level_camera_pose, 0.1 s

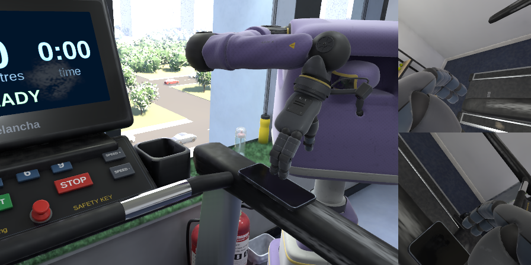R 186 259 575, 5 97 22, -71 19 -68, 83, tips 17 -11 104, 26 92 107, 7 92 107. L 373 43 538, 0 100 0, 14 0 99, 83, tips 17 11 104, 26 -92 107, 7 -92 107. Camera 1413, 1 35 94, 100 -2 0
R546565394505597522429519432083t500500500i500500500m500500500 L593511384500600500514500599083t500500500i500500500m500500500

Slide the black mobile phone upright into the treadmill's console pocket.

R547566391497598519424510436083 L593511385500600500514500599083
